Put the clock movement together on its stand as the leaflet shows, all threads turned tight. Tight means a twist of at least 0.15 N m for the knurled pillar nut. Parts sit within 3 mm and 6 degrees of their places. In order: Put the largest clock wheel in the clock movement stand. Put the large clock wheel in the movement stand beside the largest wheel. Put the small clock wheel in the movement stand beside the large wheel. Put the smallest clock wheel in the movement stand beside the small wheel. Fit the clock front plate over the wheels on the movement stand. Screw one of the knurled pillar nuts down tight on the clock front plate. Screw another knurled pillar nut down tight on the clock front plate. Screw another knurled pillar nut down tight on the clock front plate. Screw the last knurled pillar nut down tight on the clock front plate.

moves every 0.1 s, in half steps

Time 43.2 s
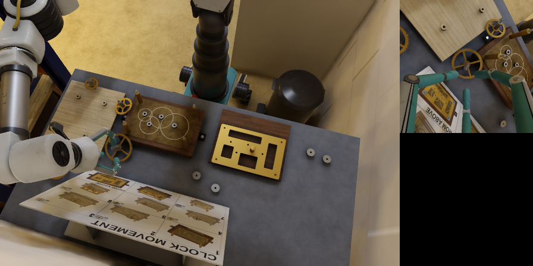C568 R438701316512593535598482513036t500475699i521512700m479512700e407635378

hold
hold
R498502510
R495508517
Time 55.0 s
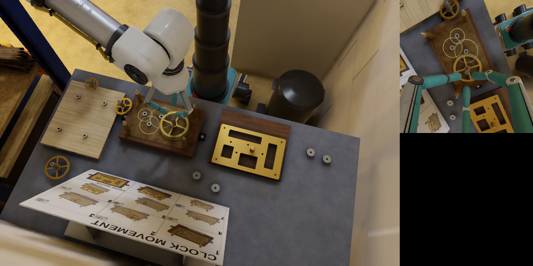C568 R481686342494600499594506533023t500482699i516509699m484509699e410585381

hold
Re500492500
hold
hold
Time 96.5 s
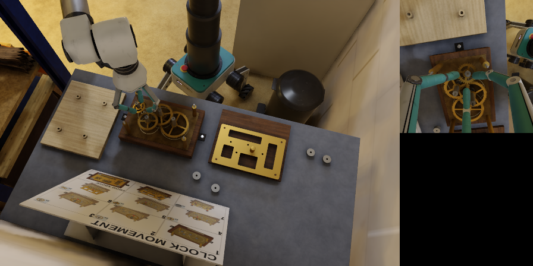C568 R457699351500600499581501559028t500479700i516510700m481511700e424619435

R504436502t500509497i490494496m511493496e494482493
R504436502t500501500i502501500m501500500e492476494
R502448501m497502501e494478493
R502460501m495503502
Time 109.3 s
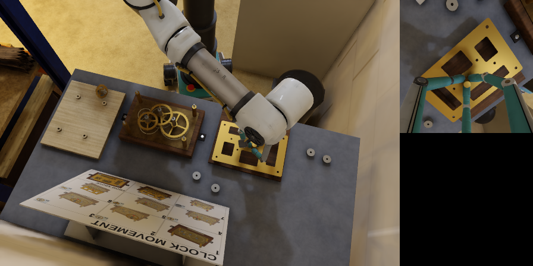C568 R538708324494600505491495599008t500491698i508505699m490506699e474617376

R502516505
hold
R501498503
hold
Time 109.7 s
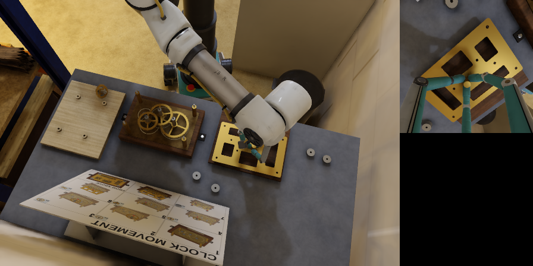C568 R538710324494600505491495599008t500491698i508505699m490506699e475618377

hold
Rt501512496i479490490
hold
hold
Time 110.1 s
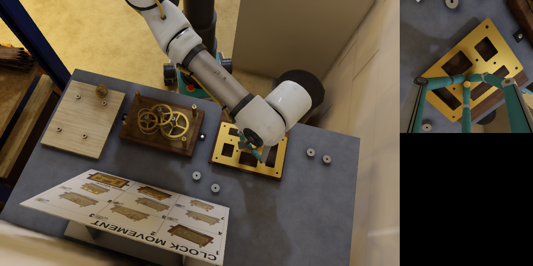C568 R538710324494600504491495599008t500490699i509505699m490506699e475618377

R500494504
hold
hold
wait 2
R502498505
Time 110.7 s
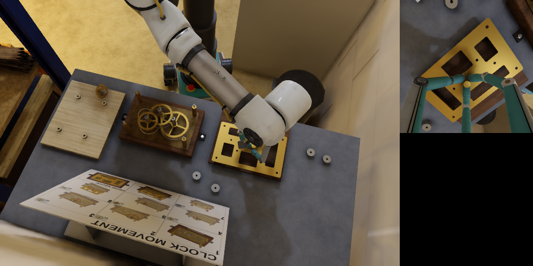C568 R538710324494600504491495599008t500490699i508505699m490506699e475618377

R502502505
R503508503
R501510503
R501510503
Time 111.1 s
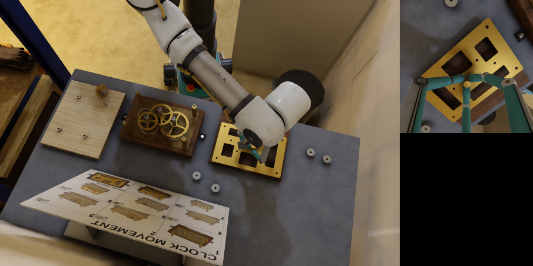C568 R538712324494600505491495599008t500490699i508505699m490506699e476619377

R501508503
R501506503
hold
hold
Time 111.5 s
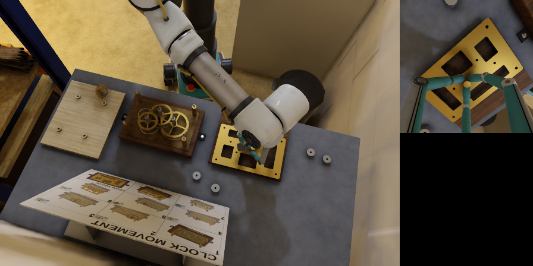C568 R538714324494600505491495599008t500490699i508505699m490506699e476619378

R502496505
hold
hold
hold
R501498503t501509497i484493493m517491492
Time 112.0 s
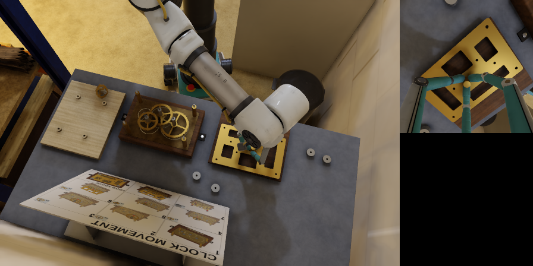C568 R538714324494600504491495599008t500490699i509505699m490506699e476619378

Rt500503499i495497498m506497498
Rt500499500i501500500m499500500
Rt500499500i501501500m499500500
Rt500498500i501501500m498501500
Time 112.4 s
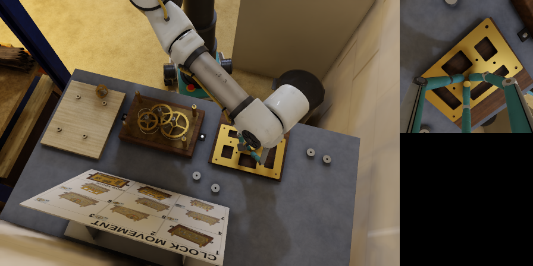C568 R538714324494600504491495599012t500488699i511506700m488507700e477619378

R500496504t500498500i501501500m498501500
Rt500494500i505503500m496503500
Rt500494500i506503500m496503500
Rt500495500i505503500m497502500
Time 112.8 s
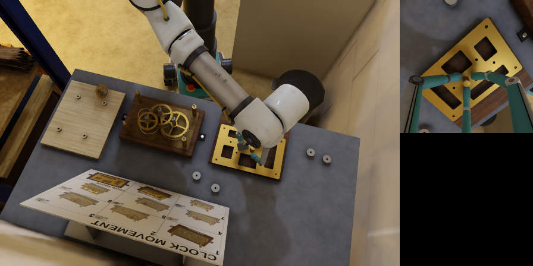C568 R538714324494600504491495599022t500483699i515508700m484509700e477619378

hold
R501496503
R501482503
R501460503t500497501i503501500m497501500
R501426503t500494501i505503500m495502500
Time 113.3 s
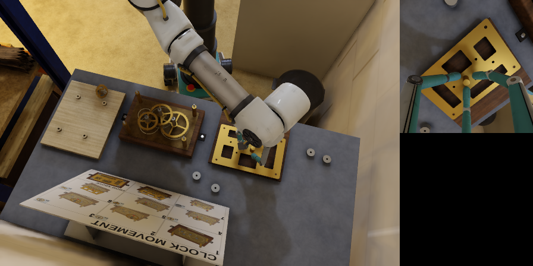C568 R538713324494600505491495599026t500481699i517510700m483510700e476619377

R497400503t500495500m496502500
R483384510498500499500
R465388520494500498500e411476475
R437414532485500494500e369500481
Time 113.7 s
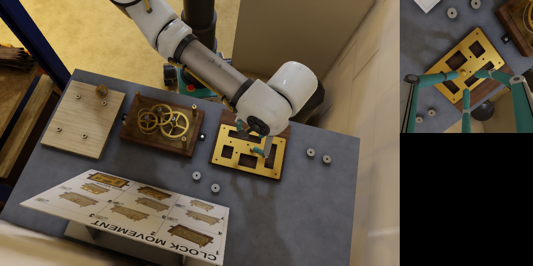C568 R536694325494600503491497600037t500475699i522513700m479512700e465613372

R413446541477498492500e340512493
R398474552467496490500e320520509
R393488559462496488500
R393496563457496488500
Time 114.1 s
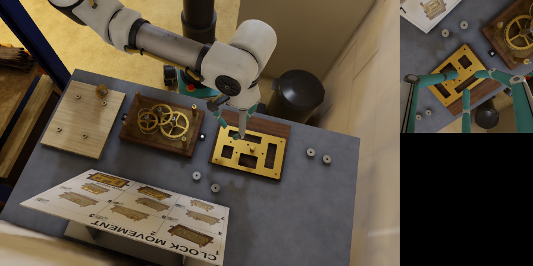C568 R520688330500599485490515598037t500475699i522513700m479512700e436616373

R393498563456494490500
R392500565459494494500
R391498562464494498500
R387500561475496507500
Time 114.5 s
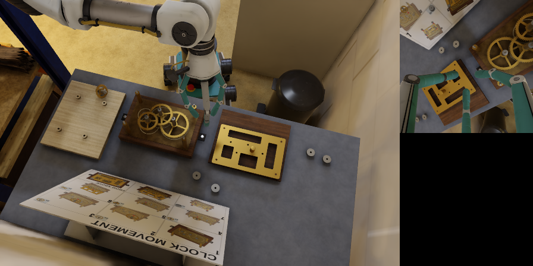C568 R501687339506592461488540591037t500475699i522513700m479512700e409617381

R387498556487498516500
R389498553500500526500
R392498550508502532500
R401498545519502538500
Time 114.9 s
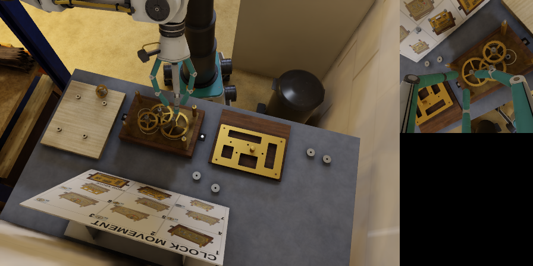C568 R480687347496590456483542589037t500475699i522513700m479512700e395614388

R409498540530504543500e498472490
R421498532539508547500
R432496528543510547500e538474466
R439498526547510548500e550466458
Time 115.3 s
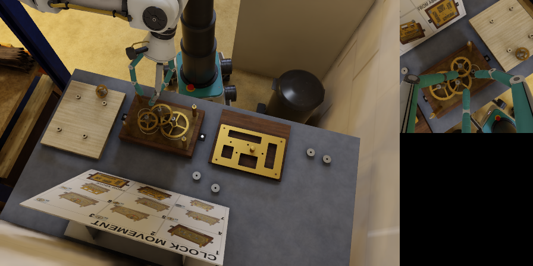C568 R464688354471592475478519596037t500475699i522513700m479512700e397610385

R440498524547510548500e554454455
R438502524549512549500e558454455
R436502523547512548500e558458460
R433506524548512546500e556462465
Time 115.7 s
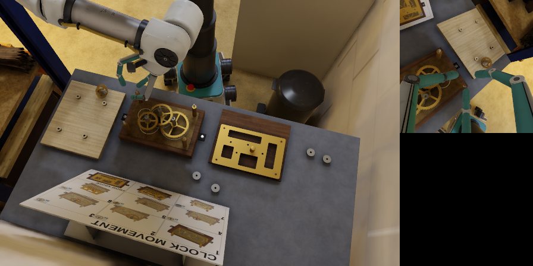C568 R451688360445584503483486598037t500475699i522513700m479512700e408603378

R428512526547512544500e554470471
R425534529539510536500e547478476
R427556530531508529500e540488482
R444572524519504517500e535510489
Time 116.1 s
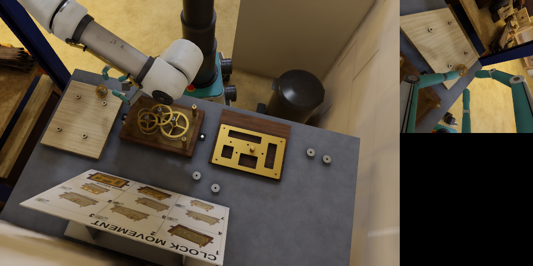C568 R437692366429565525495460591037t500475699i522513700m479512700e416599373

R469578513509502508500e530530495
R491568507e522538500
R501550503e514532502
R503526503e506514501
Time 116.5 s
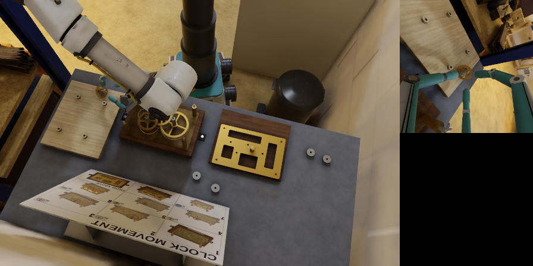C568 R433703368426561529498455589037t500475699i522513700m479512700e421604372

R501508503498500499500e502508501
R501500503e497500501
hold
hold
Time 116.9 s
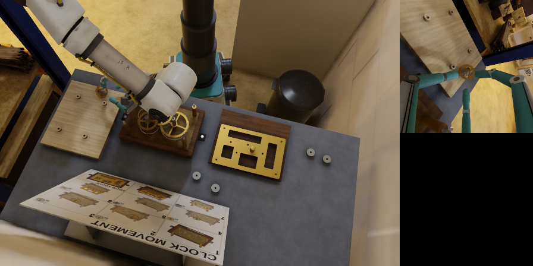C568 R433705368426562528498456590037t500475699i522513700m479512700e421604373

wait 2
R496504505
R488510508
R477520512
R470524514
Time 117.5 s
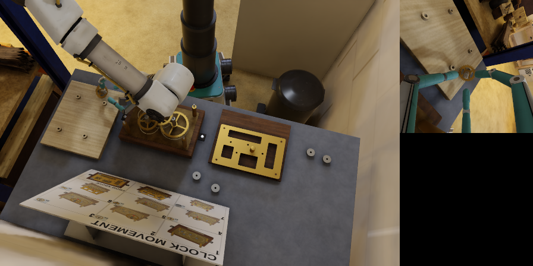C568 R430707369427562528498456590037t500475699i522513700m479512700e420605373

R470526515
R473522512
R481514509
R488508508
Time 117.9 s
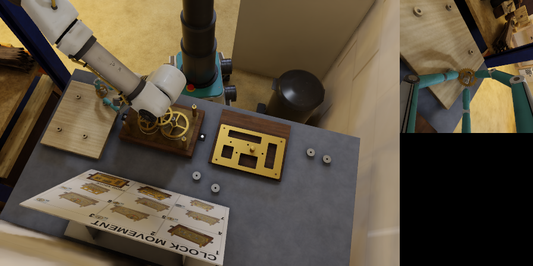C568 R426711370426562528498456590037t500475699i522513700m479512700e417607374

hold
hold
hold
Rt500505500i495497500m505497500
Rt500511500i490494500m510494500
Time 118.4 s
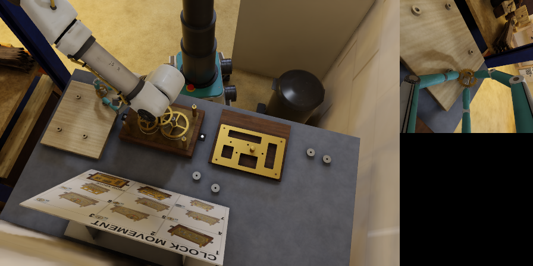C568 R425712371426562528498456590035t500476699i521512700m479512700e417607375

Rt500511500i489494500m511494500
Rt500503500i498499499m502499499
Rt500505499i493496498m507496498
Rt500502500i498498500m502499500
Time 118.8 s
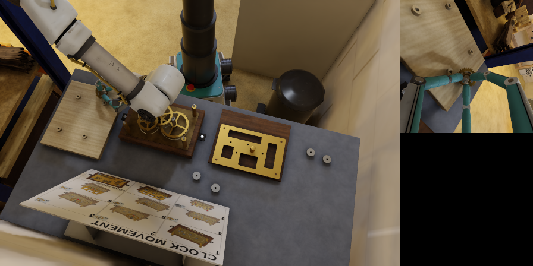C568 R425712371427562528498456590016t500485699i513507699m488507699e417607375

Rt500504501i497498501
Rt500499500i501500500
Rt500504498i495497497m505497497
Rt500503498i495497498m505497498
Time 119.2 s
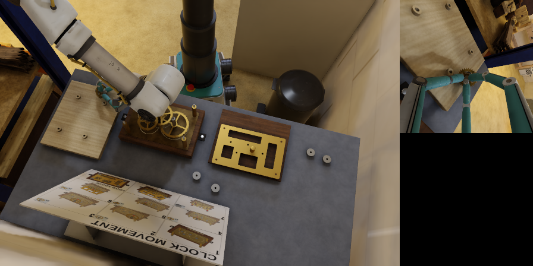C568 R425712371427562528498456590009t500488699i510505698m491505699e417607375

Rt500504499
Rt500504499i495498499
Ri495497498m505497498
hold
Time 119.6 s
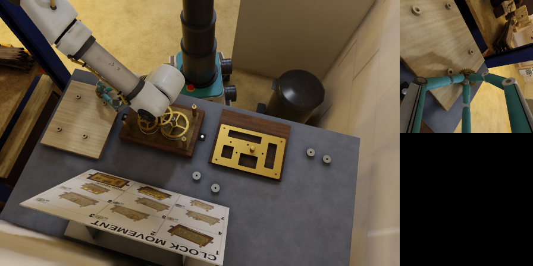C568 R425712371427562528498456590009t500489699i509505699m491505699e417607375

hold
R502482501t500504499i495497498
R502460501m506497498
R502424501i494497498
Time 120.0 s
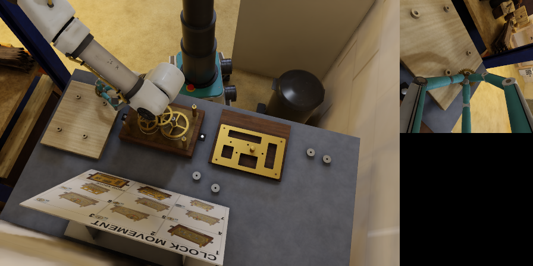C568 R425708370427562528497456590008t500489699i509505699m491505699e416605375

R504396502t500505499
R508376501i494496498
R518374494t500506498i493495497m507496497
R547394476e522434483
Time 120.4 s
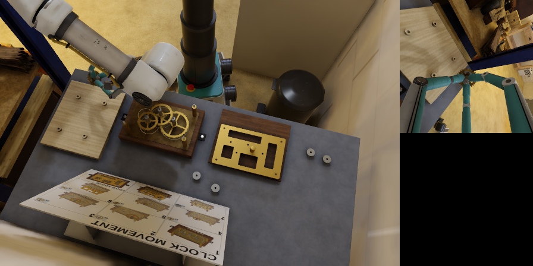C568 R427688370427562528497457590008t500489699i509505699m492505699e411594375

R576424458499502497500e562444472
R590454451487506484500t500505498
R582470455475512468500
R562484466464518452500
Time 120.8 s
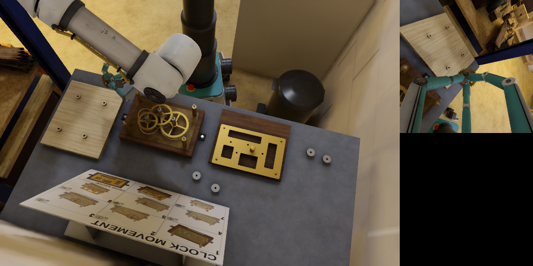C568 R441681361435572525497465593008t500489699i509505699m492505699e417585372

R543488475461520442500
R535494478461524438500
R533498479462526436500e375504569
R535506480464526437500
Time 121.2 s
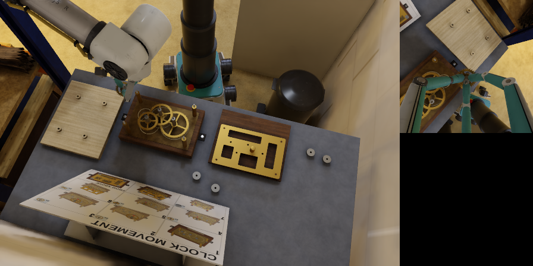C568 R450682356469594513501487599008t500489699i509505699m492505699e399582380

R536516481467526438500
R534530482475520450500
R528542486483516463500
R519544491
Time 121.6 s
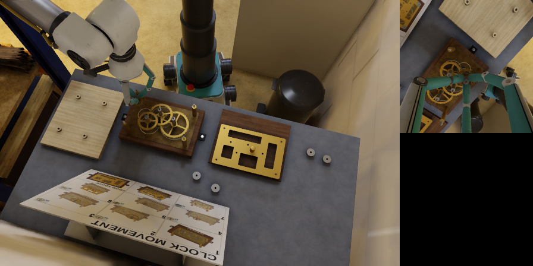C568 R456689352497600501511499599008t500489699i509505699m492505699e385587390

R512536497496504490500
R506520501
hold
hold
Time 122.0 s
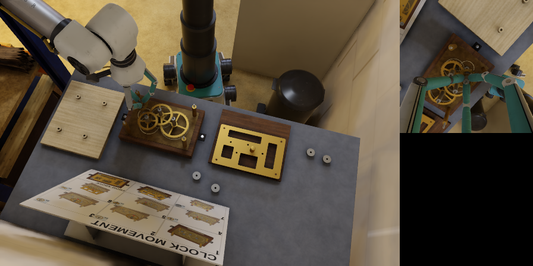C568 R458692352500600500512500599008t500489699i509505699m492505699e384590391

hold
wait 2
R504500506492500503500
R505506509484500506500
R505512509482500507500
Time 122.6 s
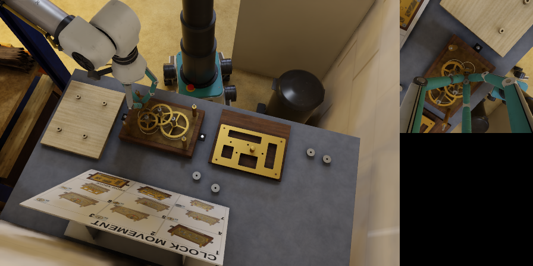C568 R458693352498600495512505599008t500489699i509505699m492505699e384590392

R505518509483500508500
R504522506
R503524503
R501524503
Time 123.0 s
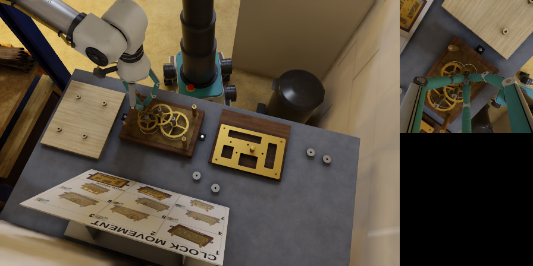C568 R458697352495599489512511599008t500489699i509505699m492505699e385591391

R501522503
R501520503
R502516501
R503512503i492496497m506496499
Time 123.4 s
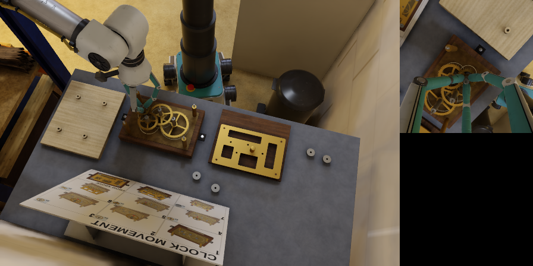C568 R458701352495599490512511599008t500489699i509505699m492505698e386593390

R503508503
hold
hold
Rt500504499i494496498m505497498
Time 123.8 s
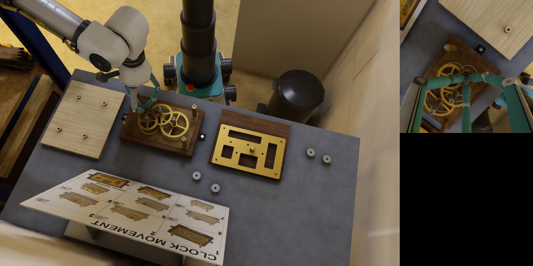C568 R458702352495599489512511599008t500489699i509505699m492505699e386593390

Rt500501499i498499499m502499499
Rt500499500i501500500m499500500
R501500503t500499500i501501500m499501500
Rt500498500i502501500m498501500
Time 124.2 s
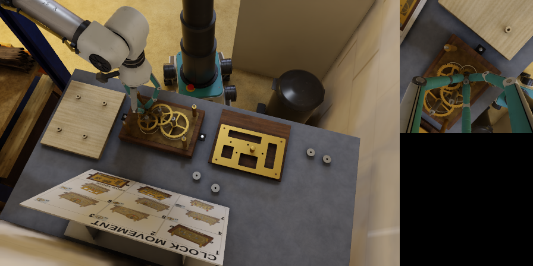C568 R458702352495599489512511599011t500488699i511506699m490506699e386593390

Rt500498500i502501500m498501500
Rt500495500i504502500m495503500
Ri504502500m495503500
hold
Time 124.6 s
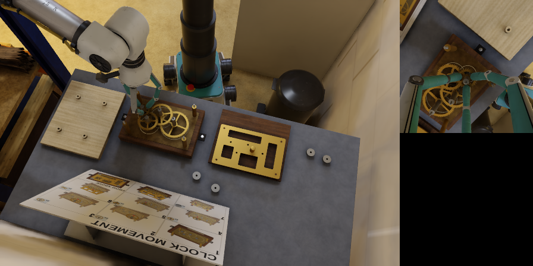C568 R458702352495599489512511599021t500483699i515508699m485508699e386593390

Rt500499501
Rt500499501i501501501
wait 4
R502498501
hold
hold
R504498502
hold
hold
hold
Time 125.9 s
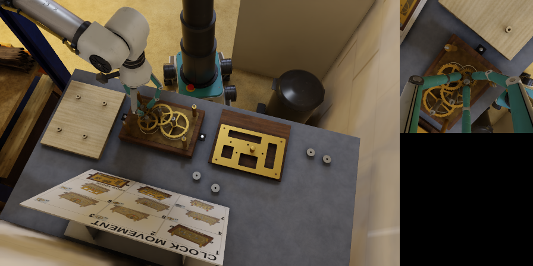C568 R458702352495599489512511599024t500482700i516509700m485509699e386594390

R501482503
R506464502498500499500t500498500i501501500m498501500
R519436497492500499500e491472505
R538424492484498497500e496462498
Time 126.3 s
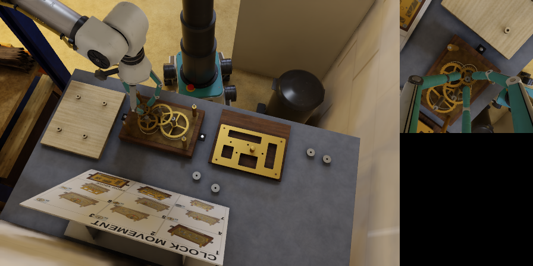C568 R458697352496599488512512599026t500480700i517510700m483510699e385592390

R559432488470496494500
R573456486457494488500
R578478485446492484500
R578492485441492479500
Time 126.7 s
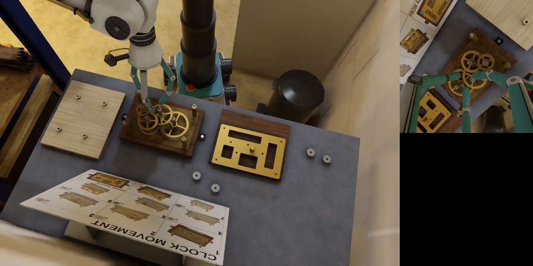C568 R469688348502594467511533594027t500480700i517510700m483510699e387588389

R577500487440490477500
R578502485440488477500e510552498
R585504479445486477500e520560493
R594500473451484477500e546526469
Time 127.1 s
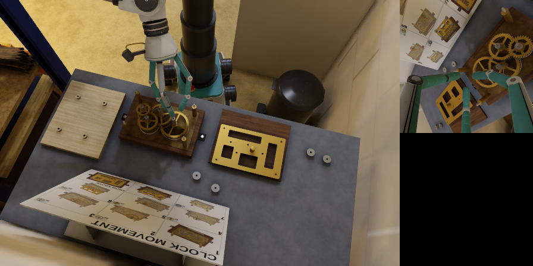C568 R482688343515579441511558581027t500480700i517510700m483510699e390596387

R605500467467484481500e573502451
R614498462483482489500e583484444
R616498458504484500500e589472444
R610496455524486510500e594456447
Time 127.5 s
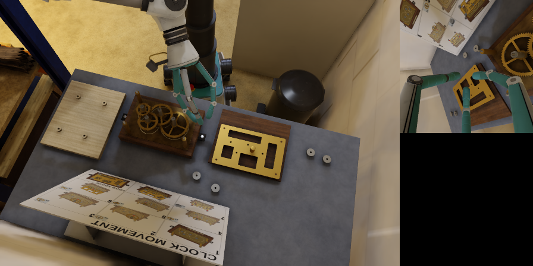C568 R503688336529566431510570571027t500480700i517510700m483510699e404596378

R600492460541488517500e602434450
R591488460551490524500
R583486463558492527500
R581488463560492528500
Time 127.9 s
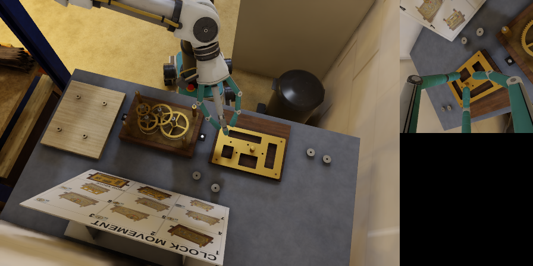C568 R516688331524582449499553585027t500480700i517510700m483510699e423585370

R580494465562494528500
R582502465560494528500
R581516469554496527500
R580532471544496523500
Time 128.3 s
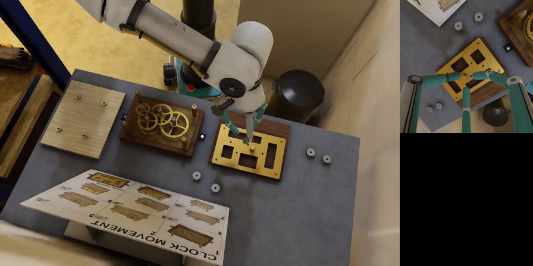C568 R530690326507599486488515598027t500480700i517510700m483510699e447588367

R561550480531498515500
R537566490517498507500
R512562497
R500548500
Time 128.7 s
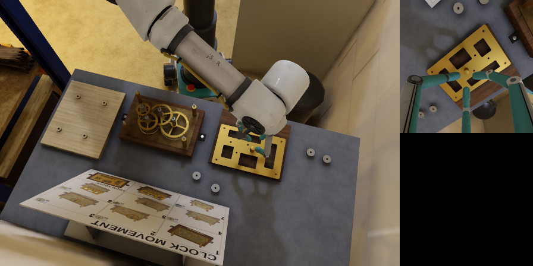C568 R538700324500600501486499599027t500480700i517510700m483510699e466599369

R497526501
hold
hold
hold
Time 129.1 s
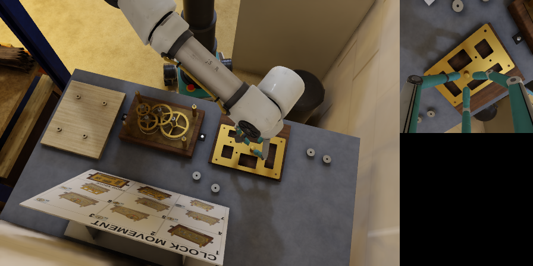C568 R538703324501600500486500599027t500480700i517510700m483510699e466601370

R501506503
R501514503499500502500
R503524503
R503530503
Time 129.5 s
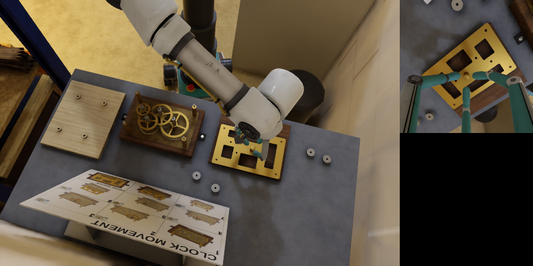C568 R538706324500600500486500599027t500480700i517510700m483510699e467603370

R503534503
R503536503
R503532503
R501526503t500503500i497498500m502499500
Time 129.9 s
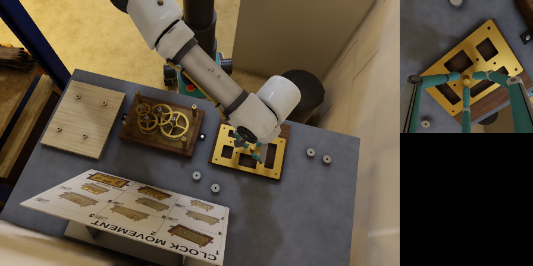C568 R538712324500600500486500599027t500480700i517510700m483510699e469607371

R501518503t500505500i495497500m504498500
Rt500505500i495497500
R501504503t500505500i495497500m504498500
Rt500505500i495497500m504498500
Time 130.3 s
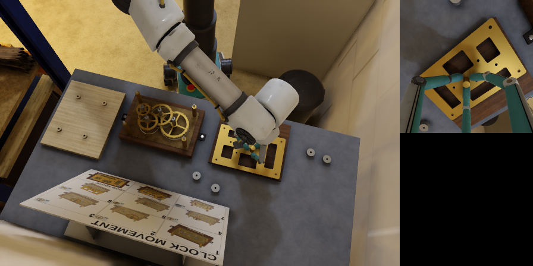C568 R538715324500600500486500599015t500486700i511507700m487507699e470609372

Rt500505500i495497500m504498500
Rt500505500i499499500m504497500
Rt500504498i496497498m505497498
Rt500510496i488493495m512493495
Rt500515494i480488491m520489491
Rt500516493i479488490m521488490
Rt500516494
